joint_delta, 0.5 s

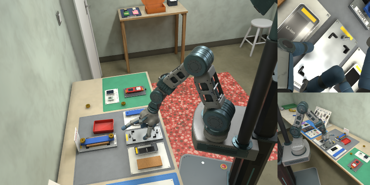R joints -88 105 18 132 -14 15 54, 429 138 58, 31 14 -94, 41 -91 0, 66, tips 0 -41 157, 119 0 142, 0 43 157, 24 0 99. Torso joints 579. Base. Camera 147 935 1004, 27 -74 -62, -96 -28 -8

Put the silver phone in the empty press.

R425419454547544475625501t500500500i500500499m500500500r500500500 B500500500
